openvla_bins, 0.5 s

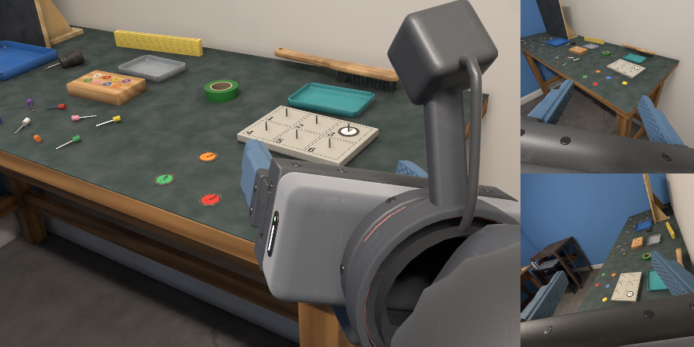R 380 -340 666, -97 1 24, 23 -34 91, 110. L 44 -1 341, -15 -30 94, 97 12 20, 85. Camera 417, -6 -86 -51

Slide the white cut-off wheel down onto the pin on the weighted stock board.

128 128 128 128 128 128 255 146 99 215 90 124 107 163
